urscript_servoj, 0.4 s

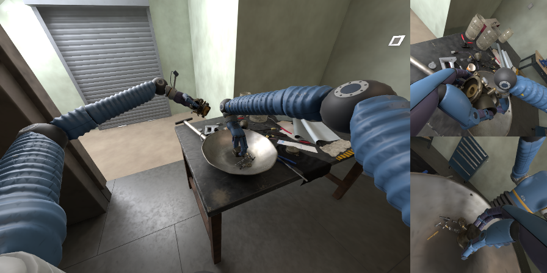R joints 112 -9 -121 57 -45 114 18, 734 149 71, -11 -8 -99, -77 -63 14, 58, tips 14 4 144, 24 77 142, 6 77 142, -9 33 62. L joints 98 69 -79 93 131 -61 57, 753 367 279, -24 -93 -30, -84 4 55, 76, tips 12 -10 142, 22 -102 141, 9 -102 140, -11 -98 138. Torso joints 234. Camera 148 46 534, 75 38 -54, 42 -91 -6
servoj([1.9589, -0.1607, -2.1109, 0.9873, -0.7912, 1.9915, 0.3192]) # right
rq_move(127) # right
set_thumb([0.014, 0.004, 0.144]) # right
set_index([0.024, 0.077, 0.142]) # right
set_middle([0.006, 0.077, 0.142]) # right
set_ring([-0.009, 0.033, 0.062]) # right
servoj([1.7031, 1.2094, -1.3797, 1.6206, 2.2846, -1.0642, 0.9862]) # left
rq_move(87) # left
set_thumb([0.012, -0.010, 0.142]) # left
set_index([0.022, -0.102, 0.141]) # left
set_middle([0.009, -0.102, 0.140]) # left
set_ring([-0.011, -0.098, 0.138]) # left
set_torso([0.234])

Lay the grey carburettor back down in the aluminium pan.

servoj([1.9376, -0.0506, -1.9243, 1.1002, -0.8909, 1.9121, 0.3688]) # right
rq_move(160) # right
set_thumb([0.017, 0.039, 0.146]) # right
set_index([0.022, 0.057, 0.138]) # right
set_middle([0.006, 0.058, 0.136]) # right
set_ring([-0.009, 0.034, 0.061]) # right
servoj([1.6944, 1.2091, -1.3833, 1.6198, 2.2845, -1.0587, 0.9797]) # left
rq_move(120) # left
set_thumb([0.017, -0.045, 0.137]) # left
set_index([0.021, -0.069, 0.141]) # left
set_middle([0.006, -0.083, 0.138]) # left
set_ring([-0.011, -0.094, 0.138]) # left
set_torso([0.239])
